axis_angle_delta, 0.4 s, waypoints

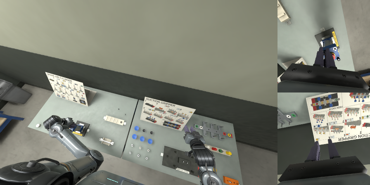R 363 -300 314, 71 0 -71, 0 100 -1, 30. L 165 568 169, 1 0 -100, -84 55 -1, 9. Base. Head 15 64. Camera 220 16 992, 42 11 -90, 26 -97 0

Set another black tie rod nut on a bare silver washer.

right position: 0.0 0.1 0.0
left position: -0.2 0.1 0.1; rotation: -0.01 0.04 -1.00 12.5; gripper: 2.4
base: 0.0 0.0 0.0
head: 0.1 0.0
